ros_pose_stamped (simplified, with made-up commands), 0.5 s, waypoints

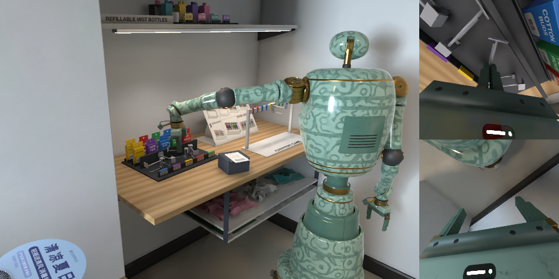R 87 -311 468, 0 0 -100, 98 18 0, 110. L 191 765 891, -1 -7 -100, 98 -21 0, 4. Base. Camera -1395 764 1500, 94 -9 -33, -9 -100 1
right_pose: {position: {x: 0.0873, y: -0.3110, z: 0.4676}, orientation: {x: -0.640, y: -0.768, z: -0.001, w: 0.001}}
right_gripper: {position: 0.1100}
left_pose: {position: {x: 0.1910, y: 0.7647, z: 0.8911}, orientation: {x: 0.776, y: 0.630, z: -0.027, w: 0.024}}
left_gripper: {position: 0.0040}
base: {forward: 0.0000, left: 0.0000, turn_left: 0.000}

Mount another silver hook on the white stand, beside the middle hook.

right_pose: {position: {x: 0.0873, y: -0.3111, z: 0.4674}, orientation: {x: -0.640, y: -0.768, z: -0.001, w: 0.001}}
left_pose: {position: {x: 0.2004, y: 0.7484, z: 1.0460}, orientation: {x: 0.629, y: 0.777, z: -0.018, w: 0.024}}
left_gripper: {position: 0.0000}
